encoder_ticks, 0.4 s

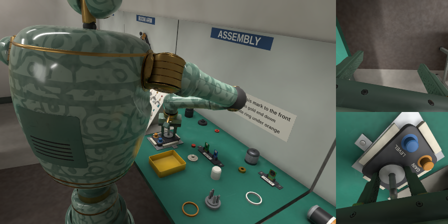R joints 66 50 -97 118 69 -81 87, 386 -195 39, 20 5 -98, -25 97 0, 49. L joints 71 76 -74 112 114 -103 91, 401 400 180, 0 1 -100, -42 91 1, 110. Torso joints 373. Base. Camera -535 -384 623, 88 19 -44, 25 -97 8
2793,2614,941,3390,2838,1132,3033,49,2857,2917,1205,3318,3342,880,3087,110,373,0,0,2048

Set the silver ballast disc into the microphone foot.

2791,2613,940,3390,2835,1134,3033,68,2857,2917,1205,3317,3342,879,3087,110,372,0,0,2048
